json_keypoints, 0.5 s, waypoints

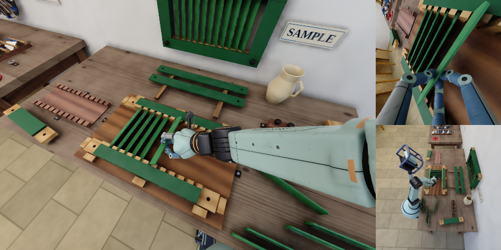R 222 398 54, 1 76 -65, 0 -65 -76, 4, tips 0 -13 147, 6 6 145, -6 6 145. Base. Head 23 56. Camera 42 237 518, 51 22 -83, 39 -92 0
{"arm": {"points": [219.9, 306.9, 131.7, 221.8, 405.6, 62.5, 221.7, 390.3, 44.6], "thumb": [0.0, -12.9, 146.6], "index": [5.9, 5.7, 144.6], "middle": [-6.1, 5.7, 144.8]}, "base": [0.0, 0.0, 0.000], "head": [0.399, 0.981]}

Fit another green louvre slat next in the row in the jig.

{"arm": {"points": [217.7, 328.6, 110.2, 220.4, 425.8, 39.3, 220.4, 412.7, 24.2], "thumb": [0.0, 0.2, 140.2], "index": [-4.9, -3.2, 137.3], "middle": [5.6, -2.9, 136.9]}}
